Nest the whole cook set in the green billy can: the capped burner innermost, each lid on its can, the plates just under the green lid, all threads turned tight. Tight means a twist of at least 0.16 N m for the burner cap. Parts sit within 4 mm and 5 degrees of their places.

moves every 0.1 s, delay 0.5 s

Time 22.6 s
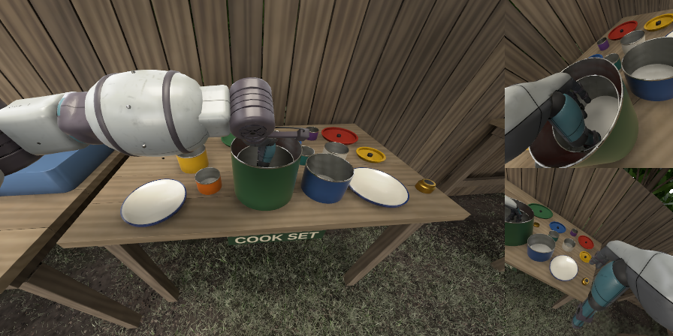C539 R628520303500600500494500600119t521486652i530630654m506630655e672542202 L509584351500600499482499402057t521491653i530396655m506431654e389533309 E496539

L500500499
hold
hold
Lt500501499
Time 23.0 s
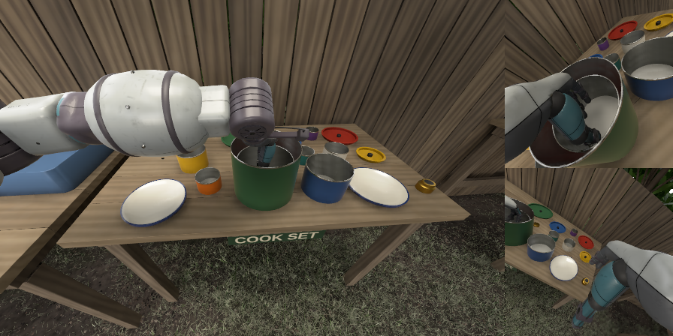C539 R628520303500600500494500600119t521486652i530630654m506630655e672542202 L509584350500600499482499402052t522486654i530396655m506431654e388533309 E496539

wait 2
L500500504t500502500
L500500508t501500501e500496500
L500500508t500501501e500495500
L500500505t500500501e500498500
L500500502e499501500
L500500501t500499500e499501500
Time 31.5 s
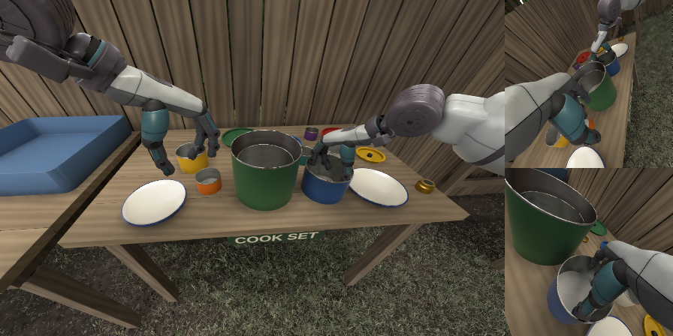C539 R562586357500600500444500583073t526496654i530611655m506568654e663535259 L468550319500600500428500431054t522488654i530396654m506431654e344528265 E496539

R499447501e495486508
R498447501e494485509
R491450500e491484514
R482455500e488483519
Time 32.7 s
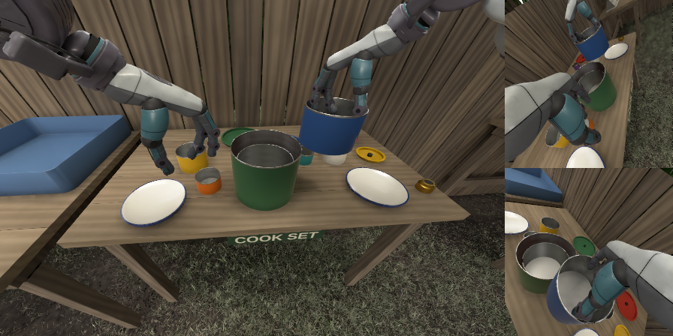C539 R545537356500600500445500583073t526496654i530610655m506568654e651515276 L468550319500600500428500431054t522488654i530396654m506431654e344528265 E496539

R473502500
R484502500
R492500499
R496499499
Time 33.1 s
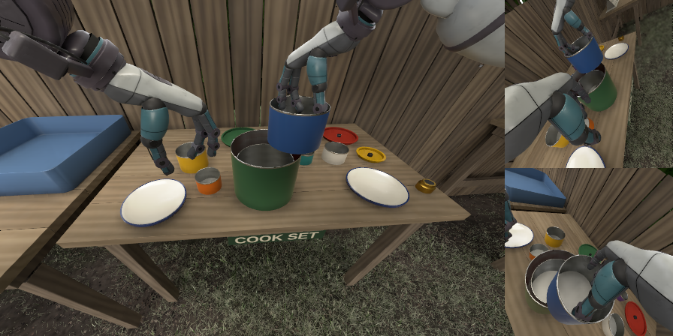C539 R523537356501600500445500583073t526496654i530610655m506568654e639509289 L468550319500600500428500431054t522488654i530396654m506431654e344527265 E496539

R498499500
hold
R499500500
hold
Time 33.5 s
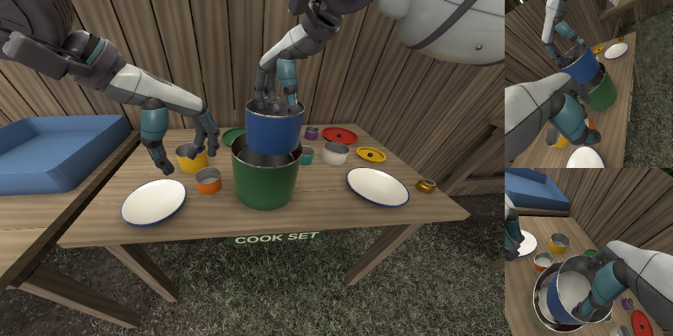C539 R512538356500600500445500583073t526496654i530611655m506568654e633507294 L468550319500600500428500431054t522488654i530396654m506431654e344528265 E496539

hold
hold
R496507504
R493517507501500499500
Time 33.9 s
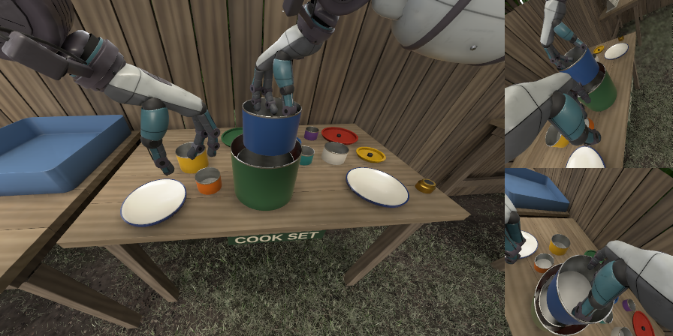C539 R511538356500600500445500583073t526496654i530610655m506568654e633506295 L468550319500600500428500431054t522488654i530396654m506431654e344528265 E496539

R494533506501500498500e497514508
R497545502e500519506
R499552500e503523504
R501553499e504522502
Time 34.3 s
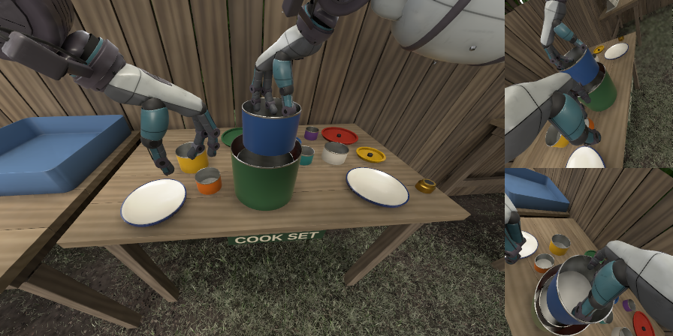C539 R510539357500600500445500583073t526496654i530610655m506568654e632507295 L468550319500600500428500431054t522488654i530396654m506431654e344528265 E496539

R501553499e504523502
R500548500e503523502 Le500500500
R499539499
R500529499
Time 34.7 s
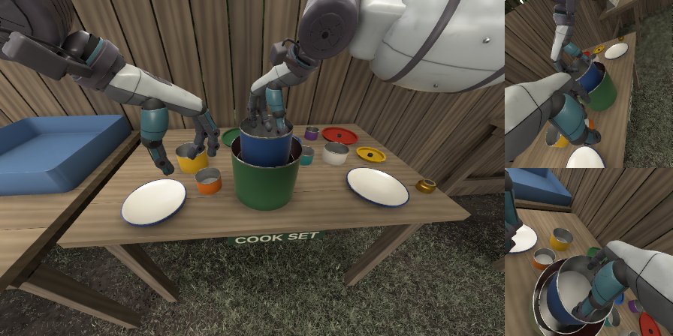C539 R509557358502600501445500583073t526496654i530611655m506568654e632514298 L468550319500600500428500431054t522488654i530396654m506431654e344528265 E496539

R500518500
R500511500
R500504500
hold
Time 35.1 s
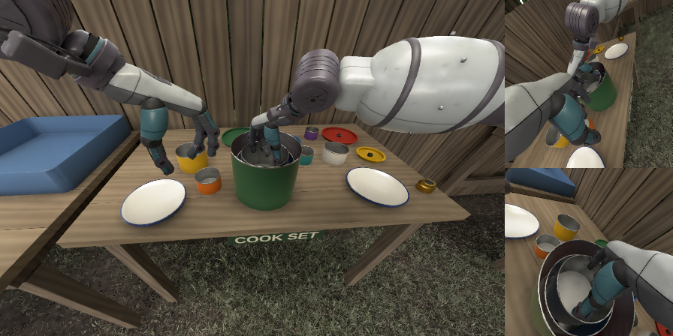C539 R509578358502600501445500583073t526496654i530610655m506568654e633523299 L468550319500600500428500431054t522488654i530396654m506431654e344528265 E496539

R500500500
hold
Rt494495498i500492499
Rt489498498i500485500
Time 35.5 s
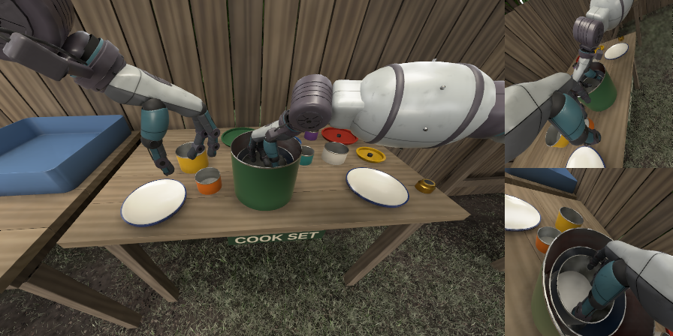C539 R509584358502600501445500583073t526496654i530610655m506568654e633525299 L468550319500600500428500431054t522488654i530396654m506431654e344528265 E496539

Rt485500498i500487500
Rt485501498i500492500
Rt494499499
Rt503498500
Rt509497500
Rt508499500
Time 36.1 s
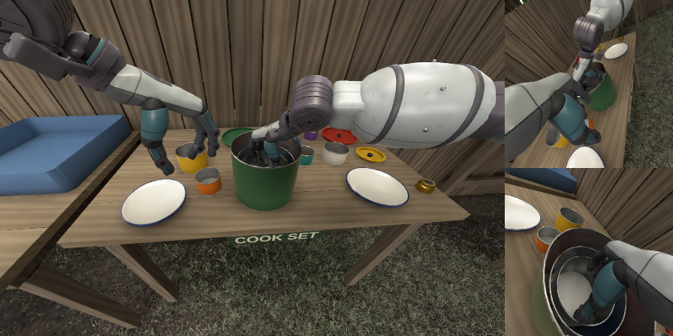C539 R509584358502600501445500583069t516494652i530598655m506568654e633525299 L468550319500600500428500431054t522488654i530396654m506431654e344528265 E496539

Rt502500500
Rt501502500
Rt499502500
Rt498502500
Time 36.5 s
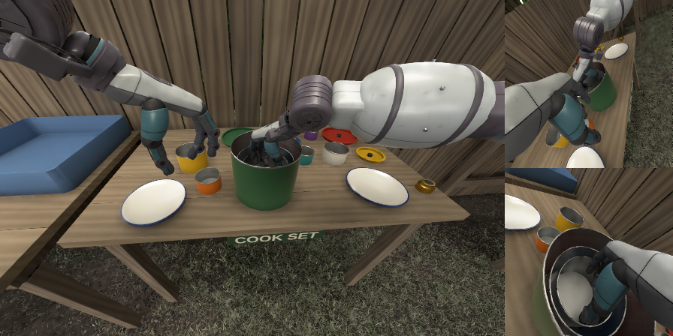C539 R509584358502600501445500583068t513493652i530596655m506568654e633525299 L468550319500600500428500431054t522488654i530396654m506431654e344528265 E496539

hold
R500499500
R500491500
R500479500e500494499
R500465500e500488498 Le500500500
R500456500e498482498
R500449501e498476497
R500447501e497476497
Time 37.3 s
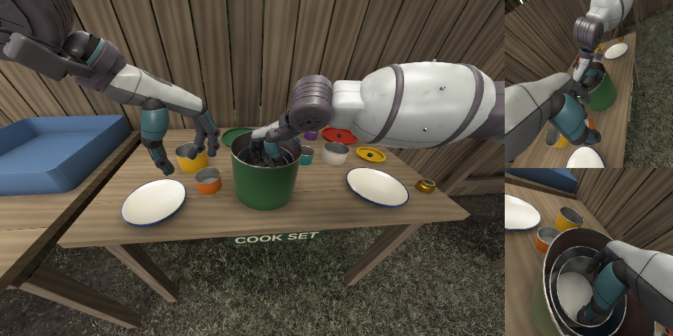C539 R509584358502600501445500583066t515496652i530596655m506568654e633524299 L468550319500600500428500431054t522488654i530396654m506431654e344528265 E496539

R500446500e495476498 Le500497500
R500448500e493478499
R500453501e494478498
R500464501e494483499
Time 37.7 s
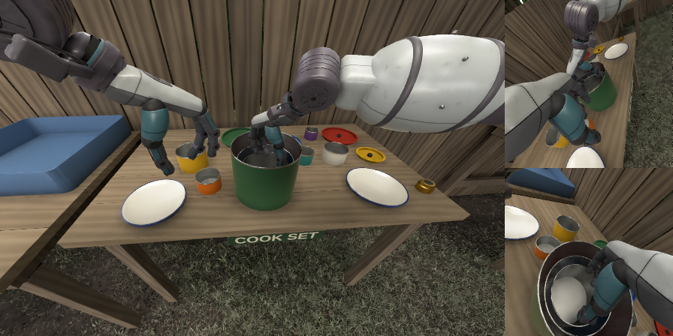C539 R509568358502600501445500583066t515496652i530596655m506568654e633518298 L468550319500600500428500431054t522488654i530396654m506431654e344528266 E496539

R500476501e495489500
R500487500e498495500
R500494500
hold
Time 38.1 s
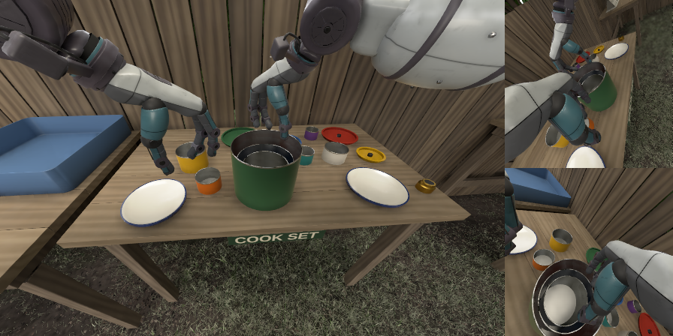C539 R509544358502600501445500583066t515496652i530595655m506568654e631507297 L468550319500600500428500431054t522488654i530396654m506431654e344527265 E496539

hold
hold
Lt505497500i500496500m500499501
Lt538477498i501481498m499482506
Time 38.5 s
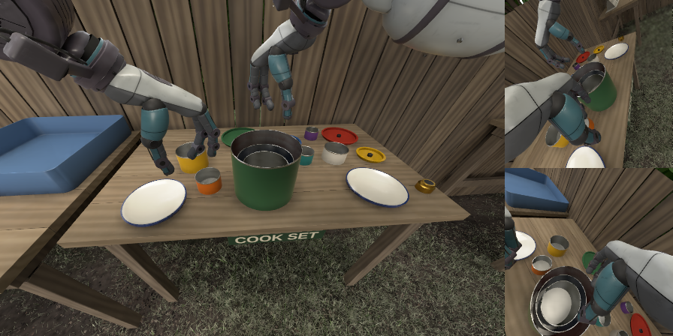C539 R509535358502600501445500583066t515496652i530596655m506568654e630504297 L468550319500600500428500431054t522488654i530396654m506431654e344527265 E496539

Lt563448483i504451485m498442507
Lt561423461i506443476m499406489
Lt524414445i506451470m501410473
Lt487431453m502440467
Lt480461472i502489489m502473479
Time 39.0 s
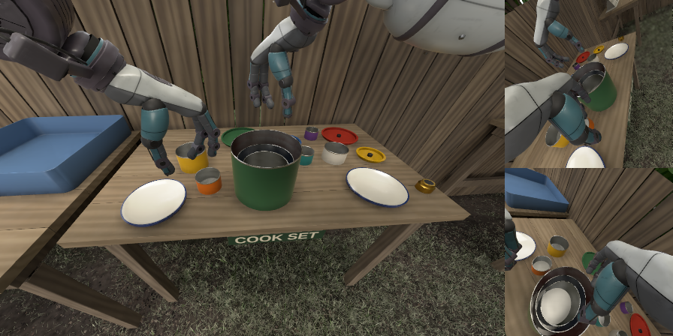C539 R509535358502600501445500583066t515496652i530596655m506568654e629504297 L468550319500600500428500431054t533483654i530390654m506427657e344527265 E496539

Lt491487489i501495495m501489489
Lt494495497m500495494
Li497506507m499512511
Li496507508m499512512
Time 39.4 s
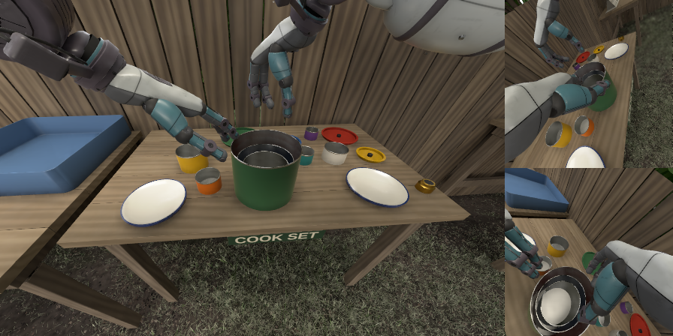C539 R509535358502600501445500583066t515496652i530596655m506568654e629504297 L468550319500600500428500431043t589388602i537327625m506323638e344527265 E496539

Li495511511m500512511
Li498511510m500509507
Li500512510m500507505
Li501512509m500506504
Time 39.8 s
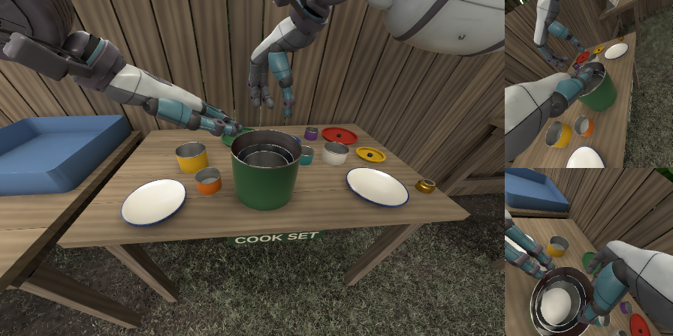C539 R509535358502600501445500583066t515496652i530595655m506568654e630504297 L468550319500600500428500431033t575372591i537324621m506314629e344527265 E496539

Li500513509m500504502
Li500513508m500504502
Li499514507m500504501
Li499514507m500504501
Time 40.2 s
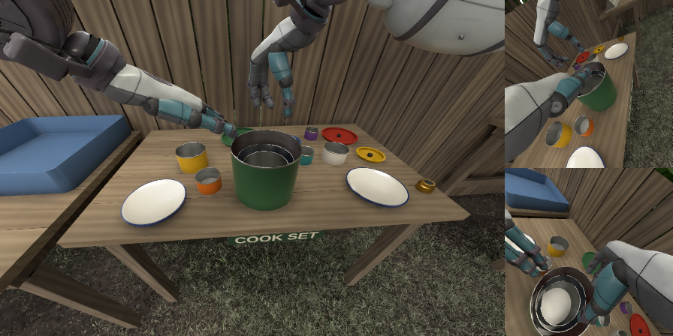C539 R509535358502600501445500583066t515496652i530596655m506568654e630504297 L468550319500600500428500431018t573372591i533338635m506329643e344527265 E496539

Li499514506m500504501
Li499514505m500504501
Li499515504
R504501501 L497502504i499515504
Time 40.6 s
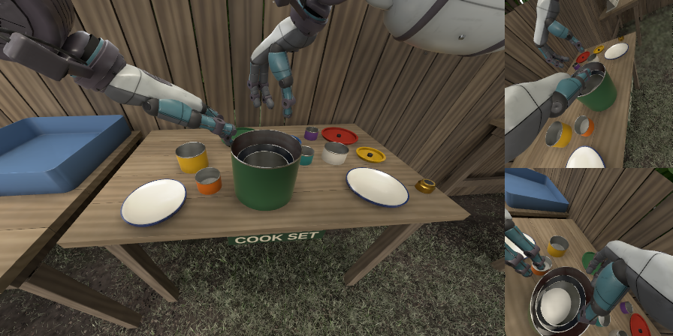C539 R509535358502600501445500583066t515496652i530596655m506568654e630504297 L468550319500600500428500431007t573372591i533355646m506335646e344527265 E496539

R512504503 L493505511i499515503
R523509505500501500500 L487510520499499501500i499515502
R533513507500502501500e521514484 L482514530499498502500i499515501
R541515509500503501500e526519480 L478517537499498502500i500515500
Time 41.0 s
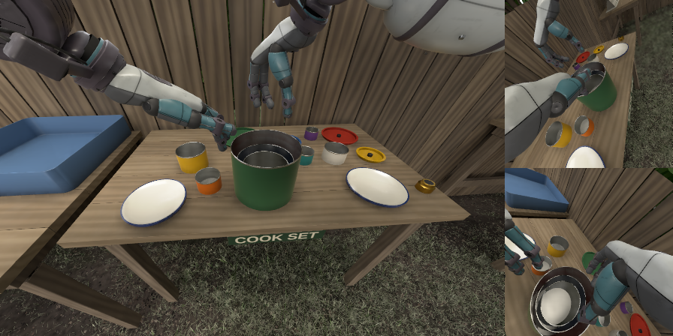C539 R509535358502600501445500583066t515496652i530595655m506568654e630504297 L468550319500600500428500431000t573372591i532373653m506340647e344527265 E496539

R546517510499503501500e527519477 L475518540499498501500i500515500
R546517509499503500500e526518476 L474519541499498501500i500515499
R545517509500503500500e524518476 L473519541499498502500i499513499
R541515509500503500500 L474519541499498502500i499511499
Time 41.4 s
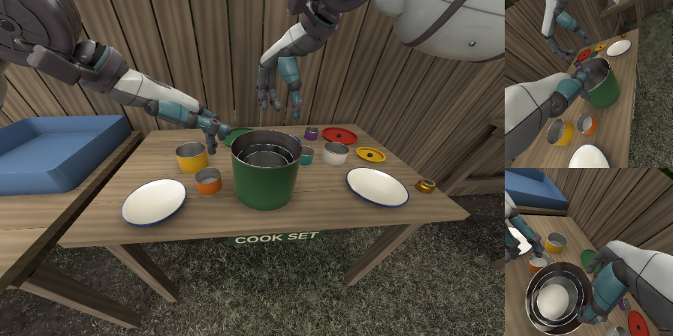C539 R518538360501600501446500584066t515496652i530596655m506568654e636508292 L463554327499600499429498430000t573372591i531392656m506340647e344530265 E496539

R534512507 L474519542499498502500
R524509505499501500500 L474520542499498502500e505506509
R515506504 L474520542499498502500e506504510
R508503502500501500500 L475518539e507505511
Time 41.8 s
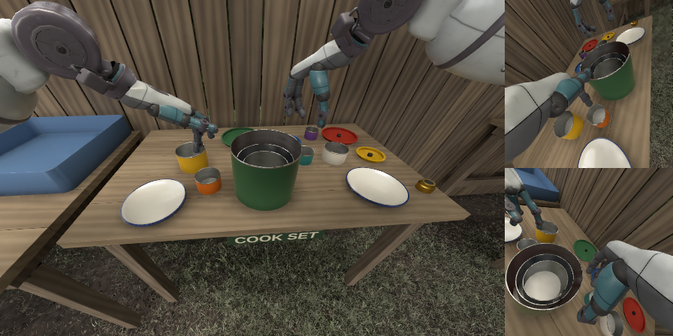C539 R538545364501600501450500586066t515496652i530596655m506568654e647516282 L451562345497600496431495428000t573372591i530411656m506340647e344534265 E496539

L478516535500499501500e506505509
L483512527500498501500
L489507518
L494505510
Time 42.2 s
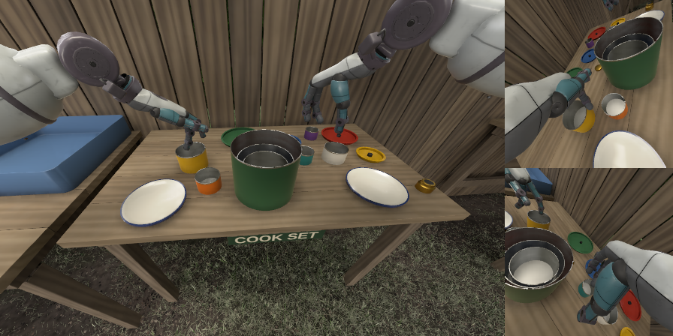C539 R549550367500600500451500587066t515496652i530595655m506568654e652519276 L440570363495600493433492426000t573372591i530418655m506340647e346537269 E496539

L497501505501500501500
L499500502
L500500501
hold
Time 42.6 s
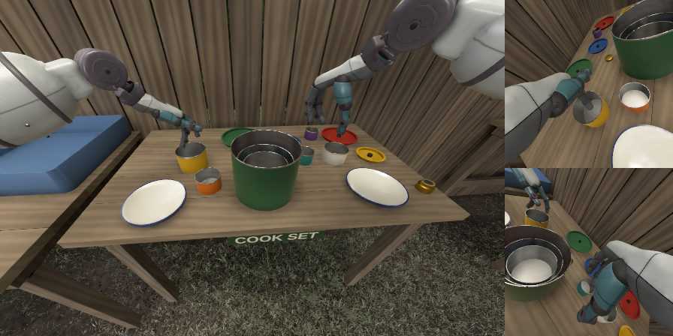C539 R550550367500600500452500588066t515496652i530596655m506568654e653520275 L433576375495600492434490425000t573372591i530418655m506340647e349540273 E496539

hold
L498508499
L496516498
L497520498
L499520499
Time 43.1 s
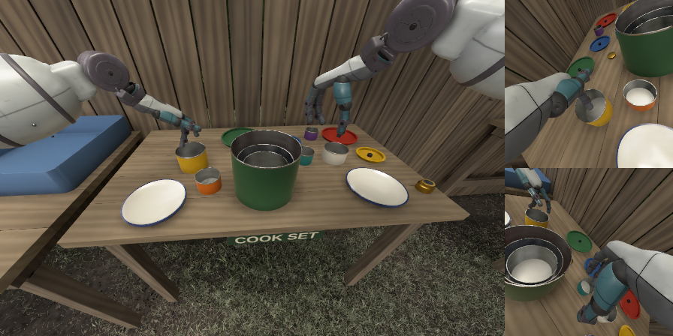C539 R550550367500600500452500588066t515496652i530595655m506568654e652520275 L432577377494600493434490425000t573372591i530418655m506340647e349540274 E496539

L500518500500500501500
L500516500
L501512501
L502509501
